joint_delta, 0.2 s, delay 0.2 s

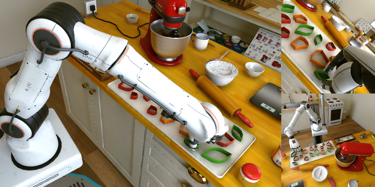R joints 46 22 102 31 57 -112, 546 -317 942, 0 -1 -100, 94 35 0, 6, tips 21 49 176, 24 90 177, 7 62 103, -14 57 92, -30 56 83. Torso joints 501. Base. Camera 39 -600 1649, 47 58 -67, 81 -58 6

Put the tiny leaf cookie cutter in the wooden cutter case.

R499486494483516515494t500503499i500497499m502500493r500500494l501501495 B500500500
